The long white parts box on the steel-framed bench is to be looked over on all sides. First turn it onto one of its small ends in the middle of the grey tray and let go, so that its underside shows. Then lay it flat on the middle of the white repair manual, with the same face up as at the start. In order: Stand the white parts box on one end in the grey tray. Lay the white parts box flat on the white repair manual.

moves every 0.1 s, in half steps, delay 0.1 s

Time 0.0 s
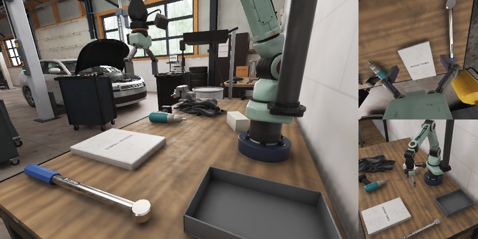C518 R475509371500600500453500412092e540442381

hold
R509500511499504498500
R525502529496508495500
R545506556494516492500
R565512579490524488500
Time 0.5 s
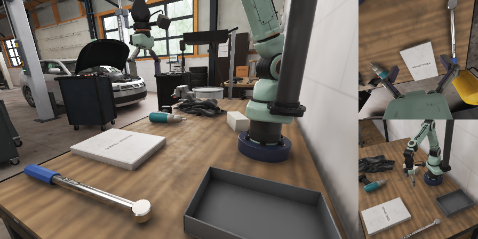C518 R478510374502600499450500413092e542441382

R578516594487530485500
R583522600487530485500
R583526600487530485500
R582530599487530485500
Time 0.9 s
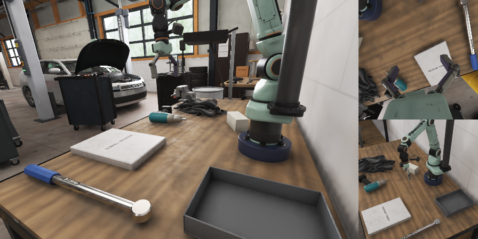C518 R492513391509599490435498424092e549438389

R582532599485530486500
R582536599485530486500
R580538597484530487500
R579540596484530487500
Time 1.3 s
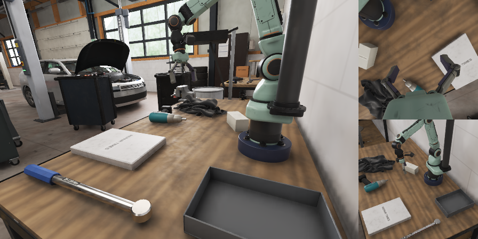C518 R507519408514597479422497438092e553437395

R579542596485530489500
R579544596485528489500
R582548593485528489500
R584550589484528490500
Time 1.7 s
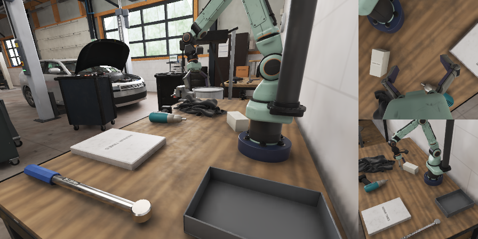C518 R521527426515593466412497453092e551439403

R587550583484530490500
R592552577484528493500
R598554569484528493500
R603556559484528493500
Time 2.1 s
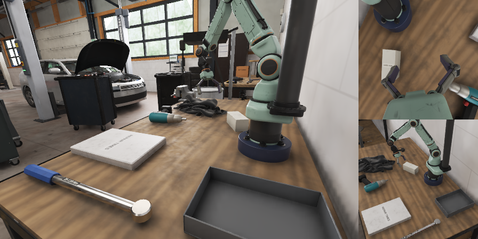C518 R537536441513588453404498470092e548445417

R605556552484528493500
R607558551483528496500
R600556546485526497500
R592554543486524496500
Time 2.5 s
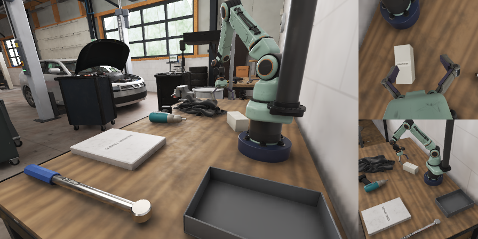C518 R557546450506581442401499488092e552455434

R573544533489518496500
R555534527492514497500
R533520517494508500500
hold
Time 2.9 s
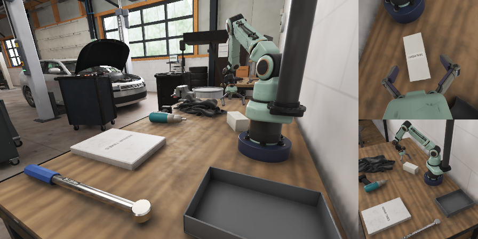C518 R569554456500577436400500500092e561465446

R504502502
hold
hold
R499504498
R502518493502500499500
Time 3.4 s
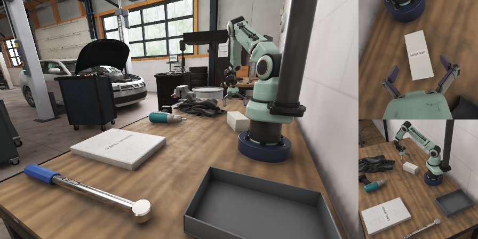C518 R571555457500576435400500501092e563467447

R503538485
R503558479e473534515
R500568476
R500558479
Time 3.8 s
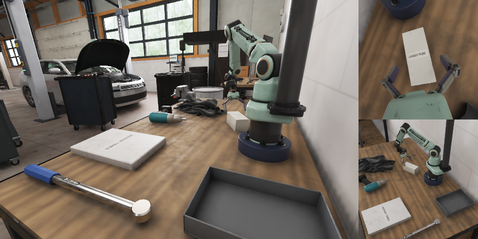C518 R571562454500577436400500501092e560470449

R500538484
R500518494
hold
R500502500
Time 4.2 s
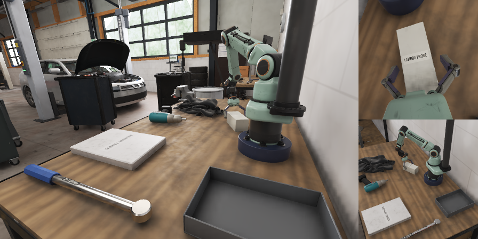C518 R571569452500577436400500501092e558475451

R500500500500500500460
R500500500500500500460
R500500500500500500460
R500500500500500500460
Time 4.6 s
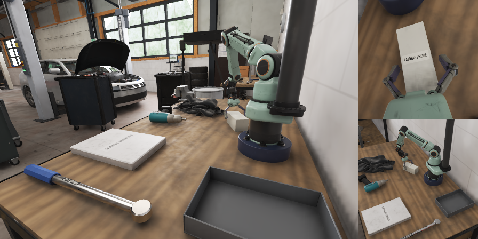C518 R571569452500577436400500501083e558475451

R500500500500500500471
hold
hold
hold
R499482498
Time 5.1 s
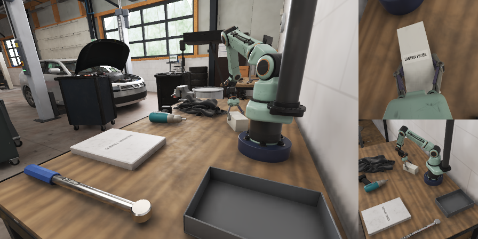C518 R571569452500577436400500500058e558475451

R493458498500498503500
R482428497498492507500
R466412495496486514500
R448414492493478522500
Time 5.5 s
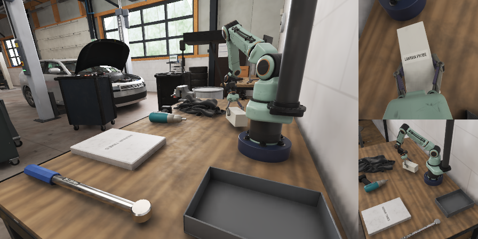C518 R569560451500577436400498498058e558470448

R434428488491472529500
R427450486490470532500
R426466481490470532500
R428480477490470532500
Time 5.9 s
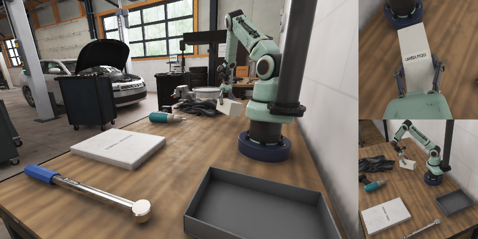C518 R557548449498573432404480482058e559462443

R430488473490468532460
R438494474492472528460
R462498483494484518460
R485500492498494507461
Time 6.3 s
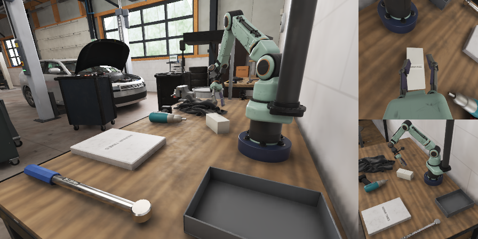C518 R545546445498569428414462466032e557462442

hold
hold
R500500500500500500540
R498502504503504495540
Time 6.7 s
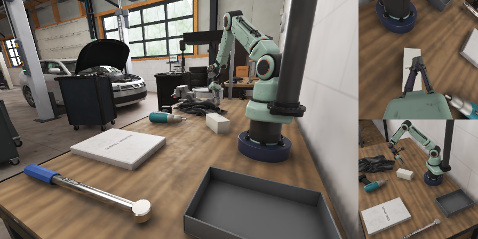C518 R544546444498569427415461465000e557462442

R498504510505506488540
R499510517507512478540
R497516521509514471540
R497522524512518468540
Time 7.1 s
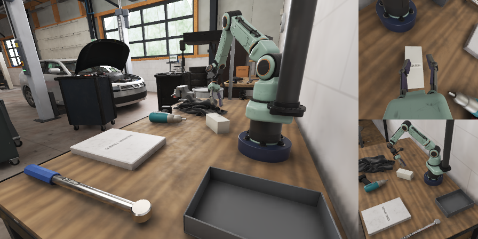C518 R544547446501571430410470468042e556462442

R497526524514518467540
R498528523512516468528
R498528520511514472500
R497524515509512479500
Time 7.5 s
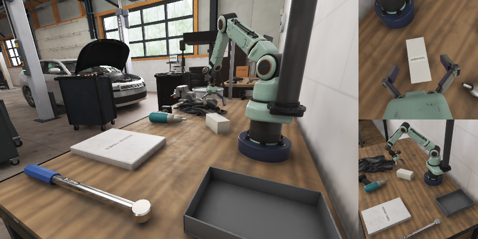C518 R544552450509575435403491476092e552464442

R498518510507508486500
R498510507503504492500
R500504503
hold
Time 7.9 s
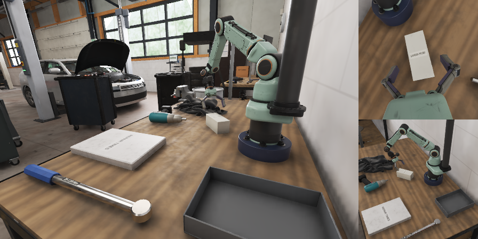C518 R543555452512577437402500481092e549467443

hold
R503518495500502500500
R505538488
R509560479
R507566478
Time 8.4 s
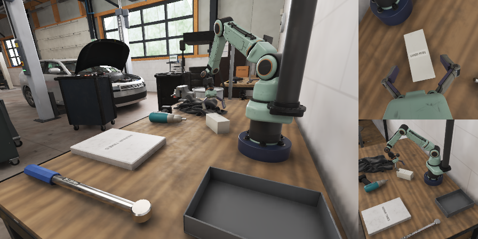C518 R544558451512577437402500482092e548468443

R506556479
R504538486
R502518493
hold
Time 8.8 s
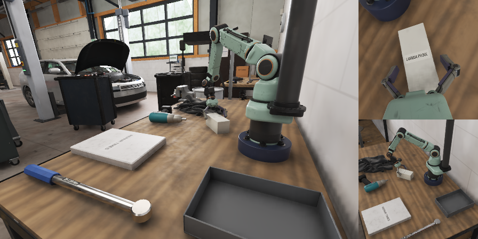C518 R545568448512576437402500482092e544473445

hold
R498500501500500500460
R498500501500500500460
R500500500500500500460
hold
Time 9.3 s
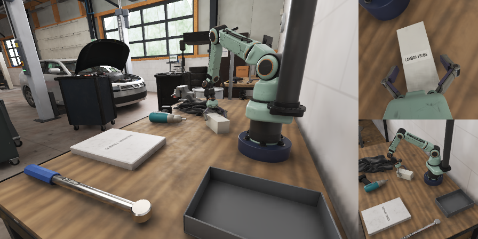C518 R545569448512577437402500482092e544474445

R500500500500500500461
hold
hold
hold
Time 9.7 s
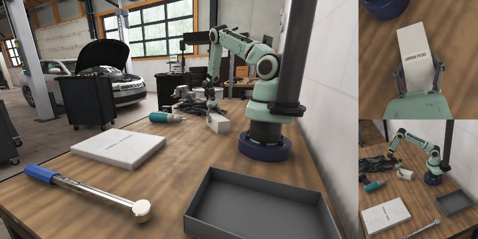C518 R545568448512577437402500482059e544474445

hold
hold
R497482497
R495458494500498503500
R484430487497490508500
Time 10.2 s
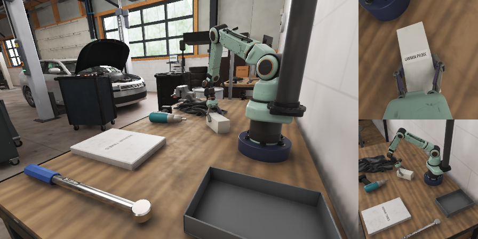C518 R545567447512577437402500482058e544473445

R475416480493484516500
R460418468490476522500
R455432462488472526500
R448450458488468529500
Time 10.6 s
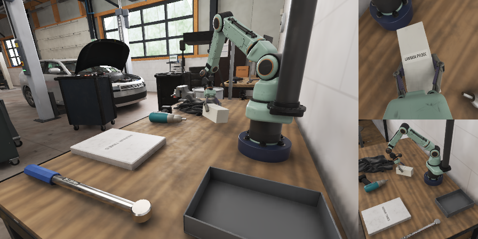C518 R539553443511575435405489471058e546464439

R448462458486468530500
R448474458488468532500
R450480456486468530500
R451488452489470530500
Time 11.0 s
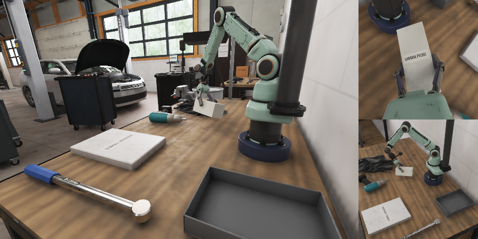C518 R530546436510572432416469455058e546460436

R453490451488470529500
R454494450489470530500
R456494448486468530500
R460494444486468530500
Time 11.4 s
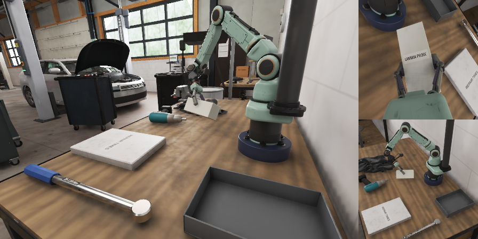C518 R521545427511569429434451443058e544460434

R462494443486468530500
R466494442489468530500
R468494441489468530500
R472494440489470530500e471498475
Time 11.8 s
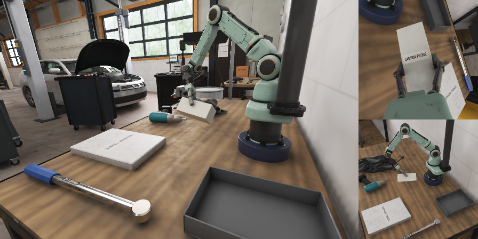C518 R515544416513566426457436436058e540460432

R474494438488470529500
R477494436488470529500
R480494433486468530500
R484496435488468532500
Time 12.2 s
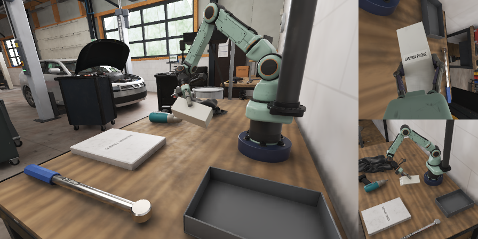C518 R510543405516563424483426435058e535460427

R488496434489468530500
R490496433489468530500
R493494433488468529500
R495494433488470529500
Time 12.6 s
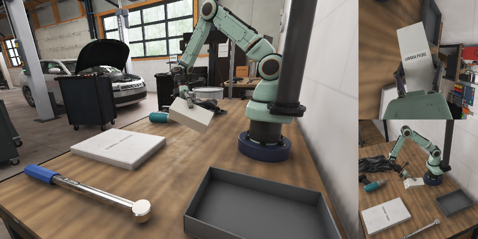C518 R507542393519561423511421440058e531459422

R500494432488470529500
R504496431489468530500
R505496432488468532500
R509496434486468530500
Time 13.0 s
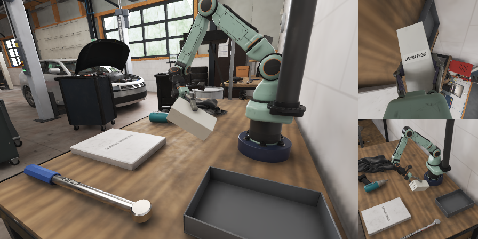C518 R507541380523559423537421451058e528458416

R512494434488468529500
R518496435488468529500
R519496436489470530500
R522496436488470529500
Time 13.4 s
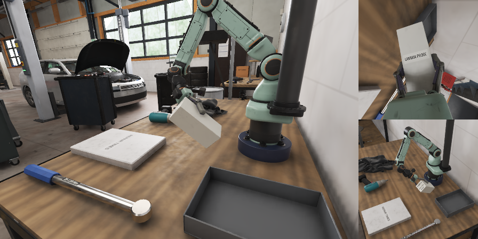C518 R510541368528558423560427466058e526456410

R525494437489468530500
R528496437488468529500
R529496438488468529500
R530496440488470529500
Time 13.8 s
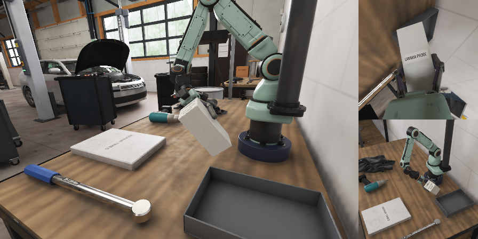C518 R514540356532558425577438485058e526454403

R529496441489468530500
R530496440488468532500
R527496440488468532500
R530498440488470529500
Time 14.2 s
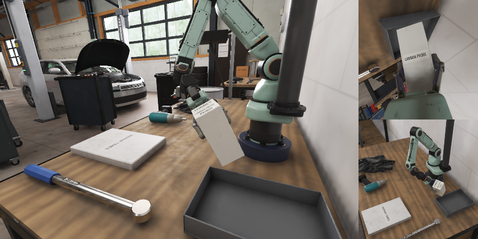C518 R520539345535559428589454506058e526452397

R530498440488470529500
R530500440488468529500
R529500441489468530500
R529504441489468530500
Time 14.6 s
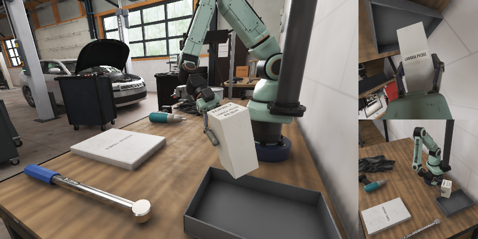C518 R525539334538561431592472527058e526451390

R530506443488470529500
R527512445488472526500
R523516454490476525500
R517520464493482519500
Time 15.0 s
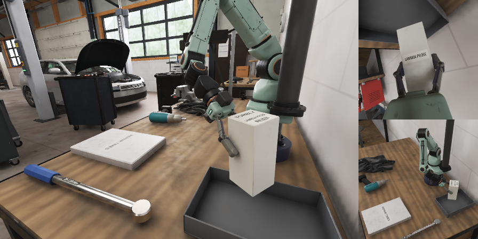C518 R530541324540563434589491545058e526451383

R512522477495486512500
R505516488
hold
R500502500
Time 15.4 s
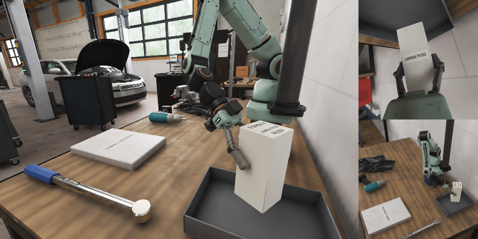C518 R532544320541564435585499552058e524454379

hold
hold
R502514499501500502500
R503530497
R503548497501500502500
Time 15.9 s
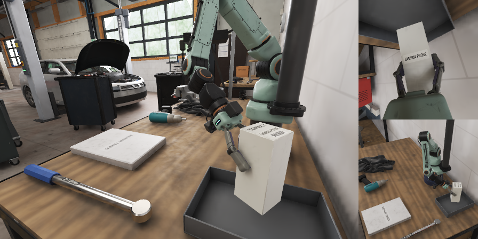C518 R532546320541565435585499552058e524454379

R502554499
R500550500
R500540500
R500526500
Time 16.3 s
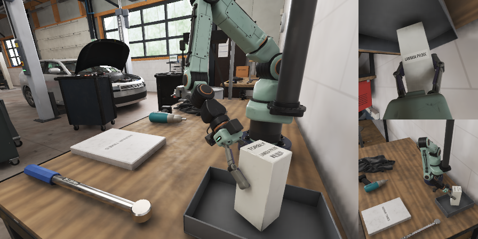C518 R533555319540565435585499552058e518461376

R500516500
R500508500
hold
hold
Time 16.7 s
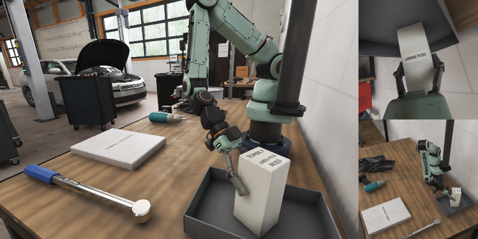C518 R533558319540565435585499552058e515464376

R500502500501500502534
hold
hold
hold
hold
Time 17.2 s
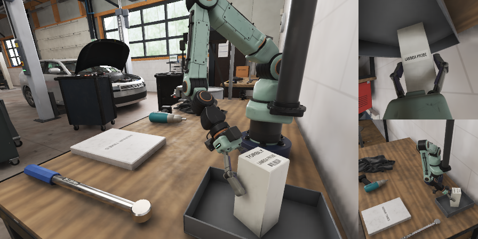C518 R533558319540565436585499552077e515464376

hold
R500498503
R493490511
R487480522
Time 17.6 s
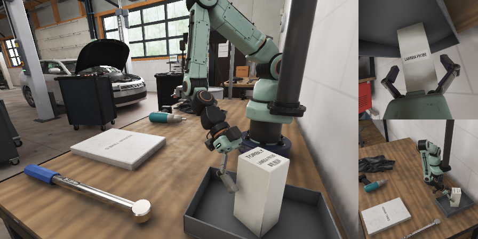C518 R533558320540565436585500552092e515464376

R479466534
R473458542
R474458541
R480466533
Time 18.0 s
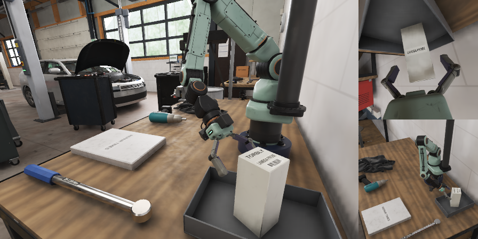C518 R529552326540565436585500552092e518459380

R488480520
hold
hold
hold
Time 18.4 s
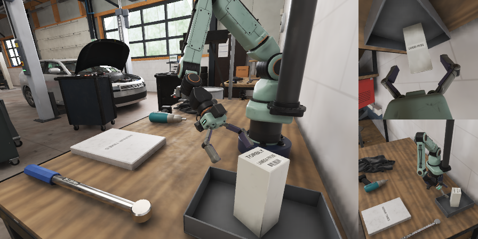C518 R527548329540565436585500552092e521456384

R507516486499504498500
R515530474497506500500
R525544458
R526546454497502500500
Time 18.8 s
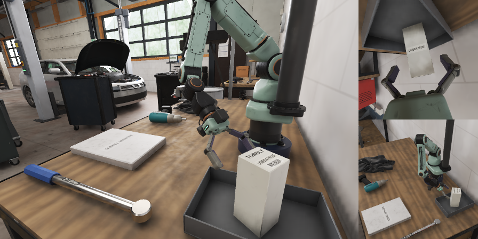C518 R528552326539565434586500550092e519458383

R523540459
R516526473
R508512488
hold
